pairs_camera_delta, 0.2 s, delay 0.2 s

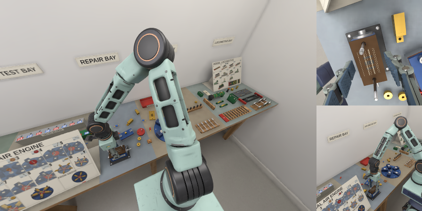R -250 267 628, 0 71 71, -38 -65 66, 62. Base. Camera 714, 0 -70 -71

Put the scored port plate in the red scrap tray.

position x=+0 y=+0 z=+0 grip=-24
